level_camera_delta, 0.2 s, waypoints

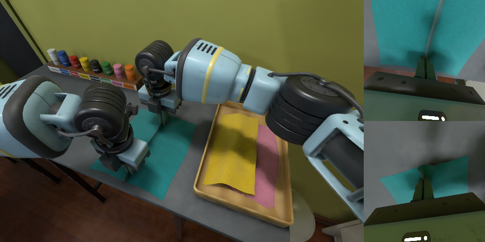R -60 399 352, 0 100 0, 92 0 -40, 2. L -130 399 187, 0 100 -1, 92 0 -40, 2. Base. Head -3 49. Camera 412, 0 75 66, 100 0 0

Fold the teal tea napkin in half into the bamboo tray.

R500504501500500500503 L499503501500500500503 B500500500
